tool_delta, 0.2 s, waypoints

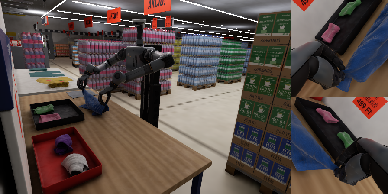R -571 412 1547, -6 99 -12, -45 -13 -88, 0, tips 18 43 122, 24 57 124, 6 56 124, -13 52 121. L -277 414 1171, 1 100 0, 97 -1 23, 0, tips 17 -42 121, 25 -59 124, 6 -57 124, -13 -54 121. Base. Camera 537, 1 29 96, 100 -4 0

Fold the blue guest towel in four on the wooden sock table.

R507484510500500500500t501509497i499492497m500498499r500500500 L507514512500500500500t502492497i499507498m500503499r500500500 B500500500
